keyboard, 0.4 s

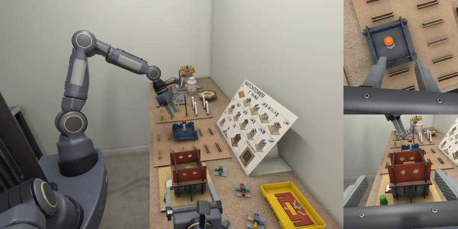R 19 463 381, -10 14 99, 100 0 10, 110. L -22 475 871, 38 92 -12, -27 -1 -96, 47. Base. Camera 627, -3 49 87, 100 7 0

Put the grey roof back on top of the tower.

R> w1 L> d8 f26 w19 e1 l1
